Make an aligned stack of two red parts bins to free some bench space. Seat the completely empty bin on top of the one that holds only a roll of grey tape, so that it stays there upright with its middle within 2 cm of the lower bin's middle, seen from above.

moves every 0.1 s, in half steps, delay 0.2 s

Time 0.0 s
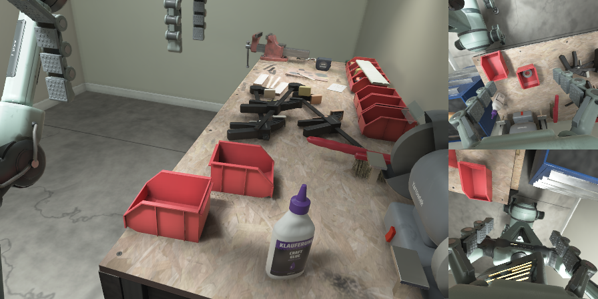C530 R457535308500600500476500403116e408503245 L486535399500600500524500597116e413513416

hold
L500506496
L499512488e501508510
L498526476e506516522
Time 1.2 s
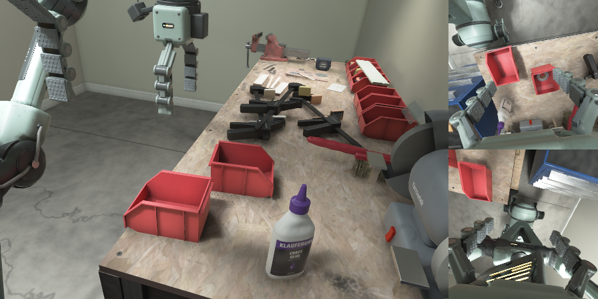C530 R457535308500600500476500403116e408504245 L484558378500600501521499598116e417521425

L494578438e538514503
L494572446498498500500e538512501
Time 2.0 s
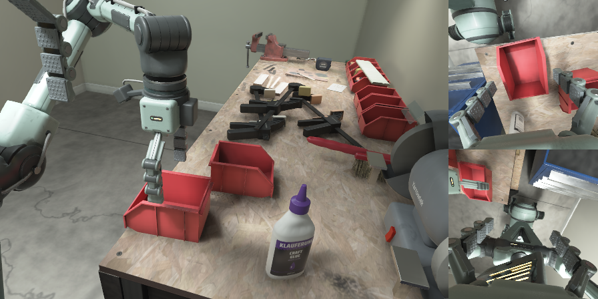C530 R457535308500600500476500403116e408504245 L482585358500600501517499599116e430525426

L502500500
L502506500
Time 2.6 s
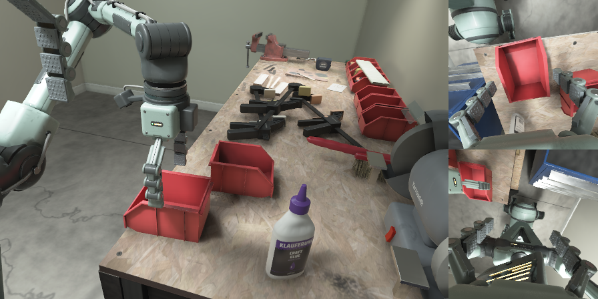C530 R457535308500600500476500403116e408504245 L482587358500600500517500599116e431526426

L500522500
L500514500
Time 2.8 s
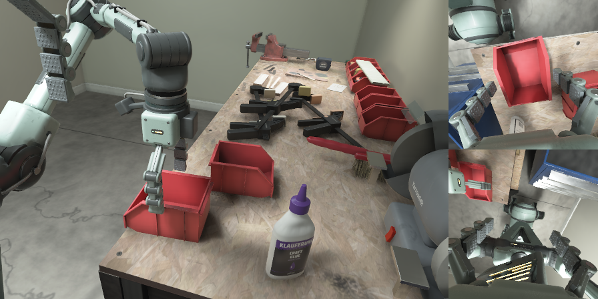C530 R457535308500600500476500403116e408504245 L482591358500600500517500599116e432527427

L500508500
L500504500
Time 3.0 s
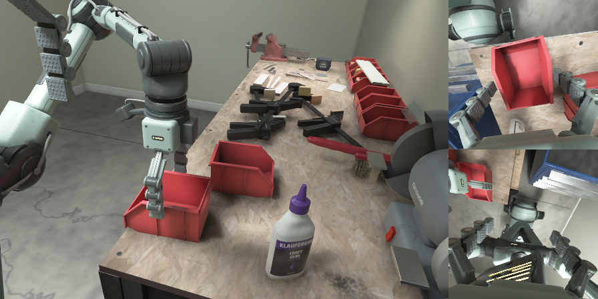C530 R457535308500600500476500403116e408504245 L482593358500600500517500599116e432527427

hold
hold
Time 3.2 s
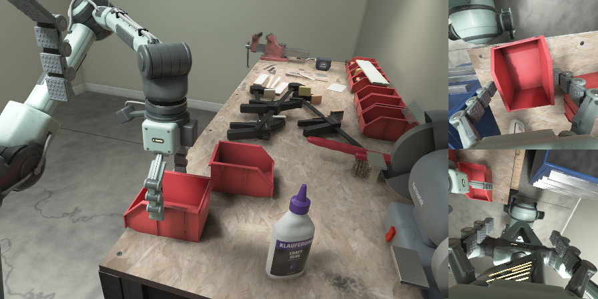C530 R457535308500600500476500403116e408504245 L482594358500600500517500599116e432527427

L500500500500500500480
hold
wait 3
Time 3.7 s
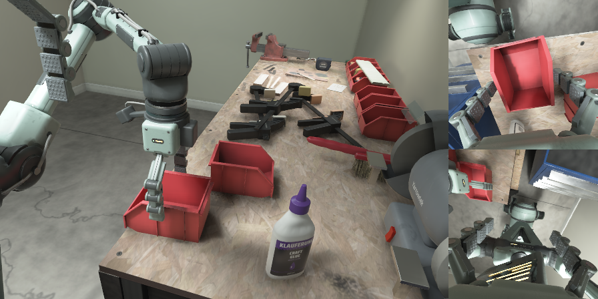C530 R457535308500600500476500403116e408504245 L482594358500600500517500599116e432528427

hold
hold
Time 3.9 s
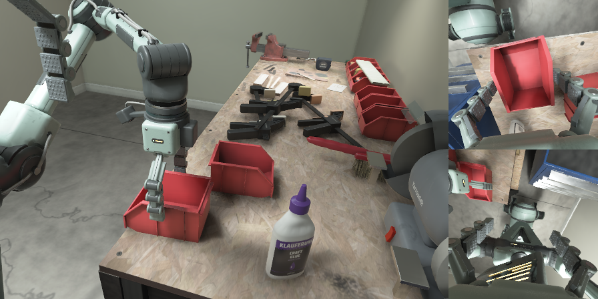C530 R457535308500600500476500403116e408504245 L482594358500600500517500599104e432528427

hold
hold
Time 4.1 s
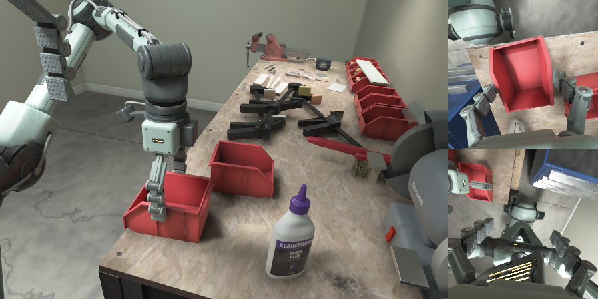C530 R457535308500600500476500403116e408504245 L482594358500600500517500599102e432528427

hold
L500488500
L500474500500502500500
L502458500500506500500
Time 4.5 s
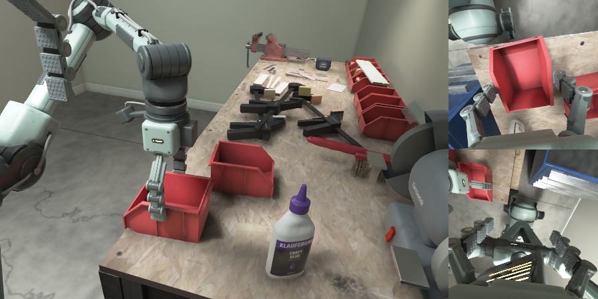C530 R457535308500600500476500403116e408504245 L482593358500600500517500599102e432527427

L502448502500512500500
L504448504500524500500
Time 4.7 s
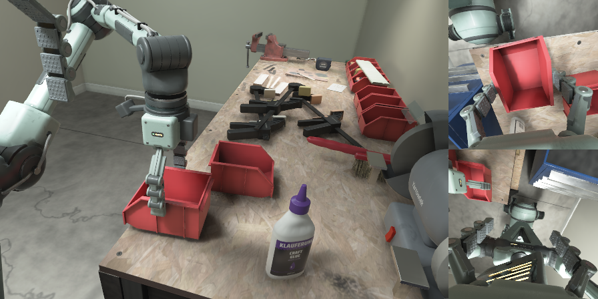C530 R457535308500600500476500403116e408504245 L482590358500600500518500598102e432527427

L506454506500532500500
L509460507500536500500
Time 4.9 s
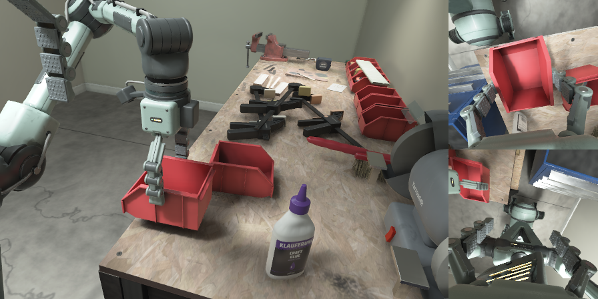C530 R457535308500600500476500403116e408504245 L483582359500600500528500596102e431526426

L511464509500538500500
L513468511500538500500
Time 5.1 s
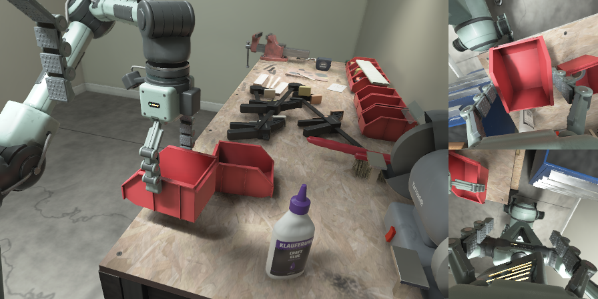C530 R457535308500600500476500403116e408504245 L483579359500600500537500593102e431526426

L515470515500536500500
L519474517500532500500
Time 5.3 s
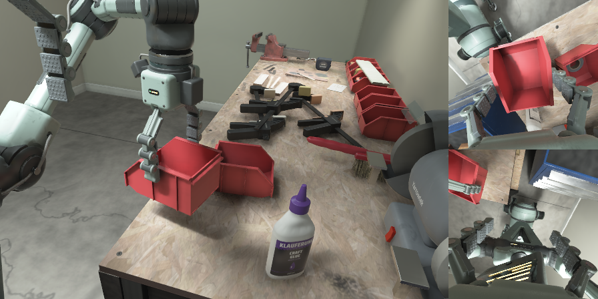C530 R457535308500600500476500403116e408504245 L484575360500600500551500586102e432527427

L519478517500526500500
L515484513502518500500
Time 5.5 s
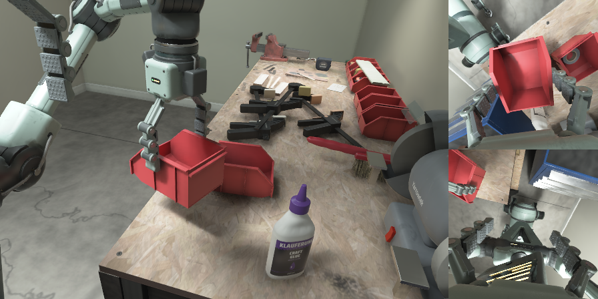C530 R457535308500600500476500403116e408504245 L486572362500600500562500578102e433528427

L511490509502512500500
L506494506
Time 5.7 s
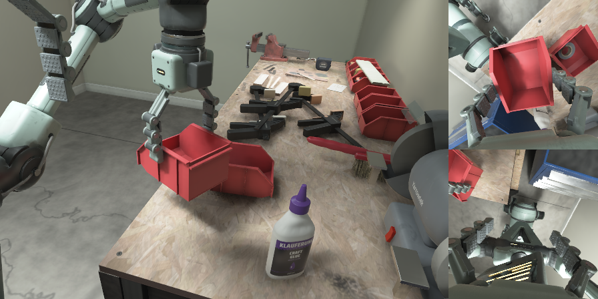C530 R457535308500600500476500403116e408504245 L488569364499600500569501572102e434528427

L502498502
hold
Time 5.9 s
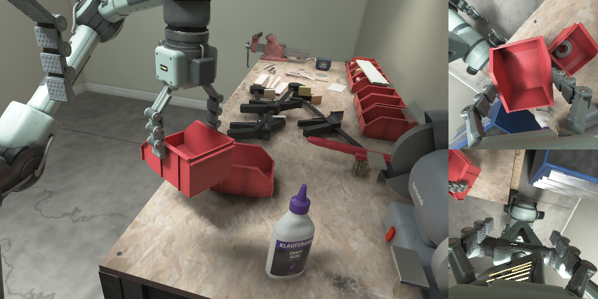C530 R457535308500600500476500403116e408504245 L489569365499600500572500570102e435528427

hold
L502500502500504500500
L506500506498510500500
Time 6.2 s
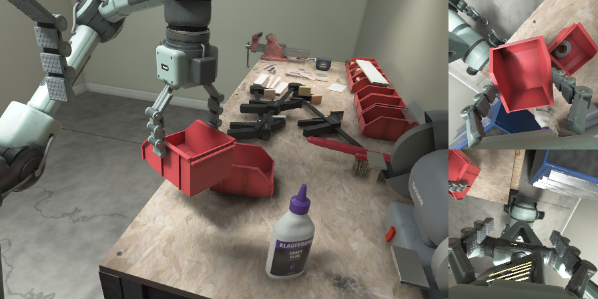C530 R457535308500600500476500403116e408504245 L489569365500600500572500570102e435528427

L511498509498518500500
L515498513500524500500
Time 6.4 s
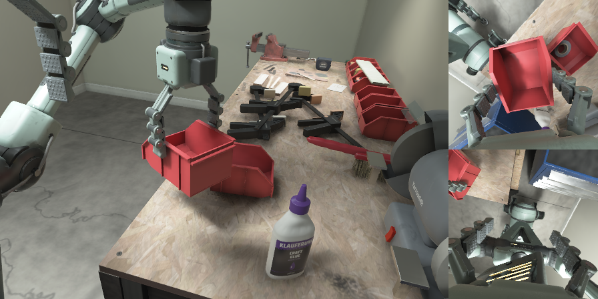C530 R457535308500600500476500403116e408504245 L490569365500600500573500568102e436529427

L517500515502530500500
L517500517500534498500
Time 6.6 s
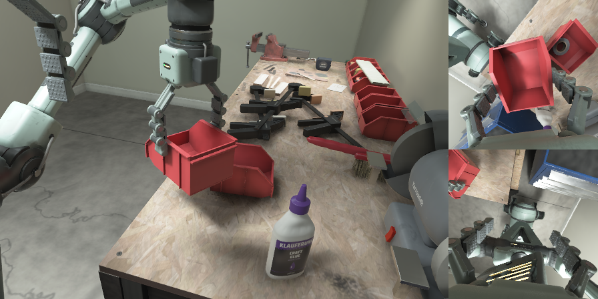C530 R457535308500600500476500403116e408504245 L491568366499600499577501564102e436530427

L517498517500536498500
L517498515500536500500
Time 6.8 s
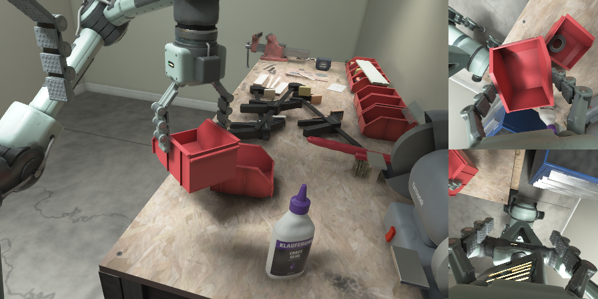C530 R457535308500600500476500403116e408504245 L493568368499600500586500552102e438532428

L517498513500536500500
L515498513500538500500
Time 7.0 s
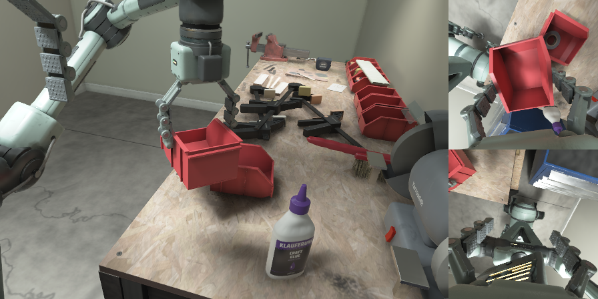C530 R457535308500600500476500403116e408504245 L495568370500600500592500539102e439533429

L515500515500538500500
L515500513500536498500
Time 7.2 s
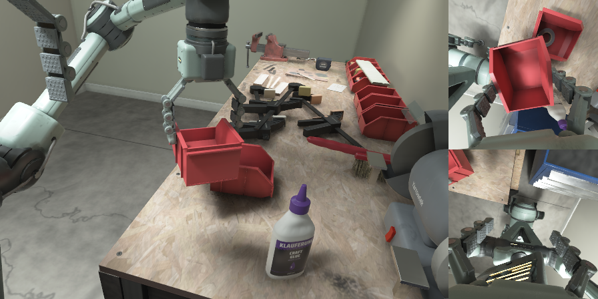C530 R457535308500600500476500403116e408504245 L497568371500600500596500529102e440533429

L513498513500536498500e502500500
L513498513502536500500e498494496
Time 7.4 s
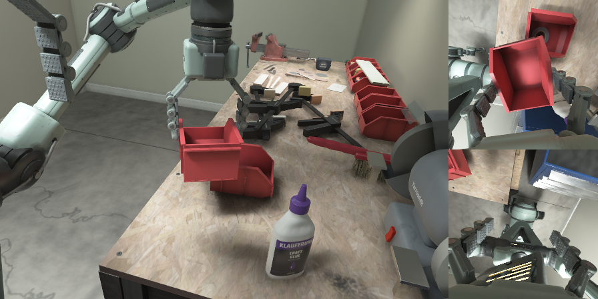C530 R457535308500600500476500403116e408504245 L498568373500600500599501514102e441535429

L513498511502536500500
L515500511500538500500e502498498
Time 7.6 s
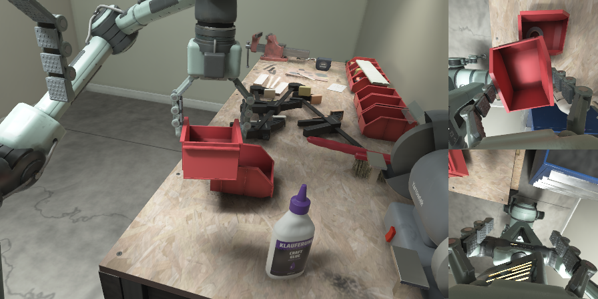C530 R457535308500600500476500403116e408503245 L500568374500600500600500500102e441535429

L515498513500538500500e496492496
L513498511500536500500e500498498
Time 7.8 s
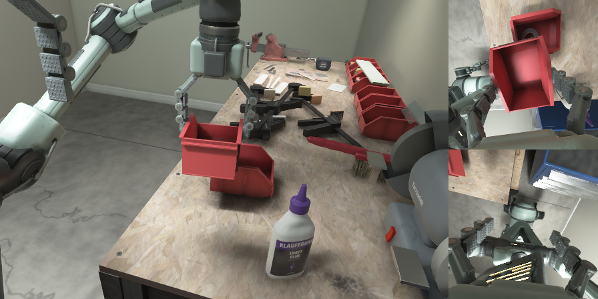C530 R457535308500600500476500403116e408504245 L501568376500600500599500486102e441535429

L511498511500536498500e504506502
L513500513500536500500e500500500
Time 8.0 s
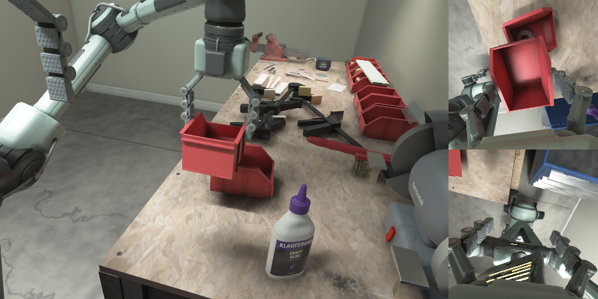C530 R457535308500600500476500403116e408504245 L503568377500600500595500468102e441534428

L513500513500536500500e498492494
L513498511500538500500e500496496
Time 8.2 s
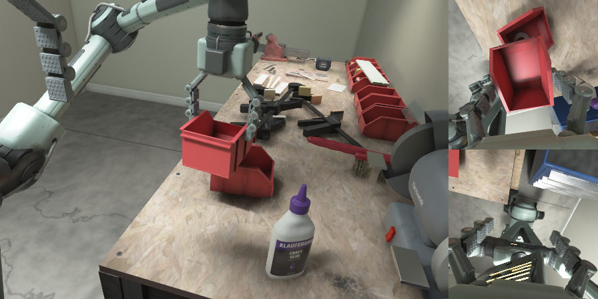C530 R457535308500600500476500403116e408504245 L505568379500600500589500455102e441534428

L513498511500538498500
L515500511500536498500e502498498
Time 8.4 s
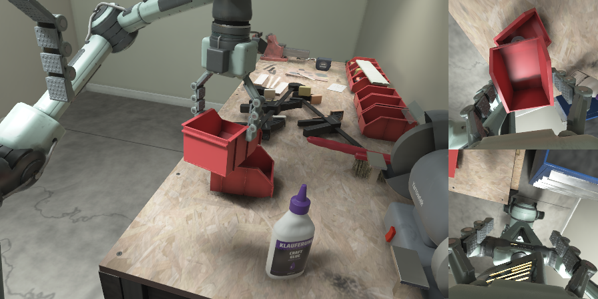C530 R457535308500600500476500403116e408504245 L506568380500600500584500446102e441534428

L515500511500536500500e500490494
L513498511500536500500e502496496
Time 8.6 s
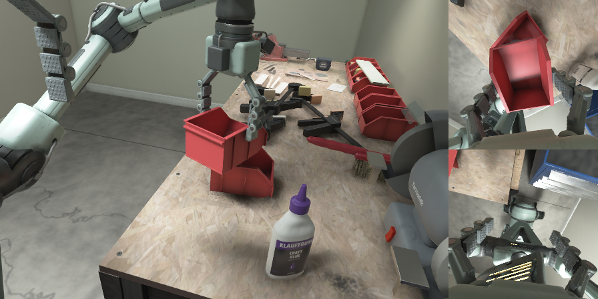C530 R457535308500600500476500403116e408504245 L507568381500600500575500434102e442534428

L513498513500538500500
L515498513500538500500
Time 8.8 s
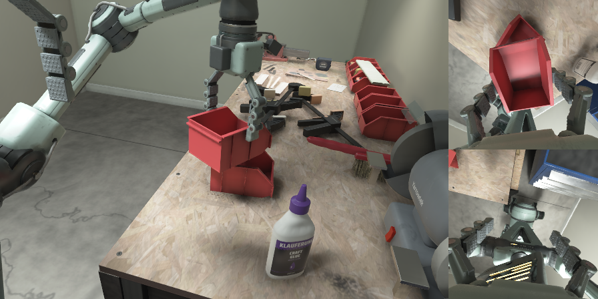C530 R457535308500600500476500403116e408503245 L509568382500600500565500424102e442533428

L515498513500536500500e502494494
L513498513502536498500e498490494
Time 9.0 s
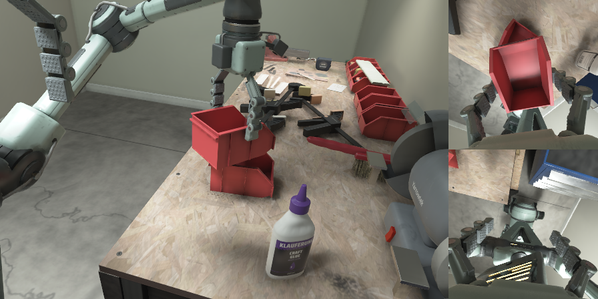C530 R457535308500600500476500403116e408504245 L511567384500600499550500413102e443534427

L515498513500536498500e504498498
L517500515500538500500
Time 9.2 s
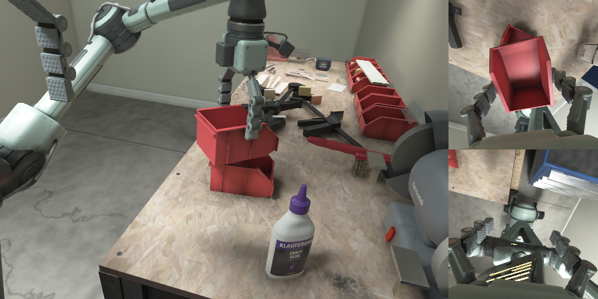C530 R457535308500600500476500403116e408504245 L512567386500600500537500407102e443533427

L517502517500538500500
L515506515500536500500
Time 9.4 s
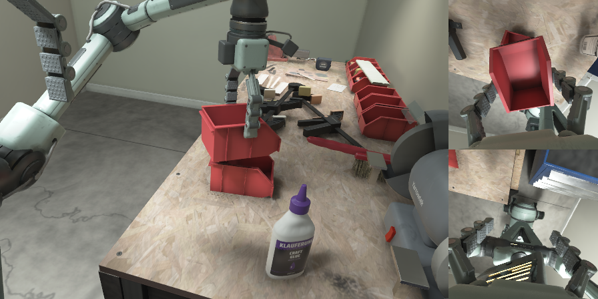C530 R457535308500600500476500403116e408503245 L514567387500600500523500403102e444534427

L515514513500536500500
L513520511500536500500
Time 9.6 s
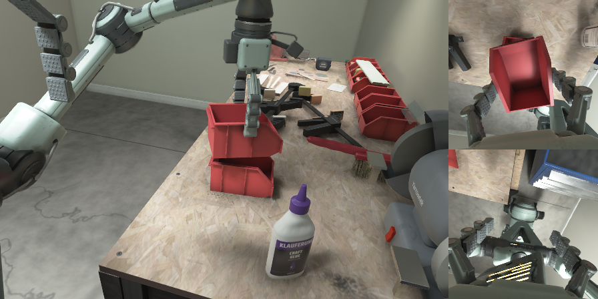C530 R457535308500600500476500403116e408503245 L516568389500600499509499400102e445535427

L506524506500526500500
L502522502500514498500
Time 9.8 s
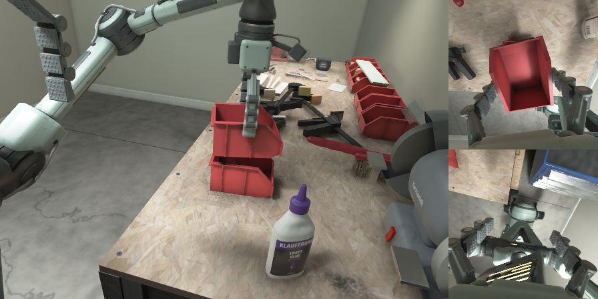C530 R457535308500600500476500403116e408503245 L517569390500600499498499400102e446535427

L500518500
L500512500
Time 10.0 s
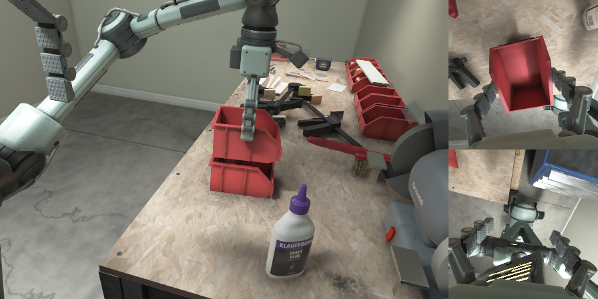C530 R457535308500600500476500403116e408503245 L518572391500600499486499401102e446538429

L500508500500500502500
L500504500
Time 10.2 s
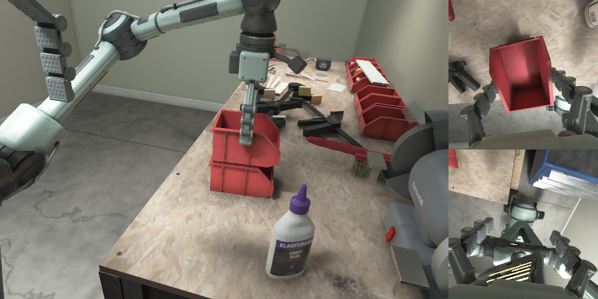C530 R457535308500600500476500403116e408503245 L518574391501600500485500401102e446538429

hold
hold
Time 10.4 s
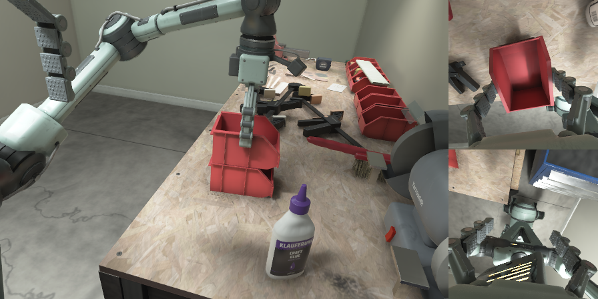C530 R457535308500600500476500403116e408503245 L518575391500600499485499401102e446539429

hold
L500500502
L498500502
L498500504
